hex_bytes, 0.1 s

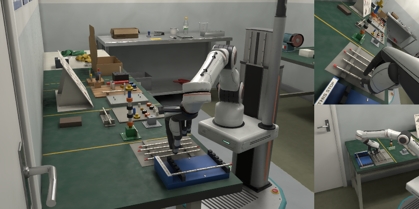R 65 550 1092, -1 100 2, -28 -2 96, 2, tips 22 49 176, 22 84 178, 9 61 106, -14 57 94, -30 55 85. Base. Camera 600, 0 33 94, 100 0 0

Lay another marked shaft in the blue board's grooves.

80480180B7EA7F4808FB7800800800800800800800800800800800800800800800800800800
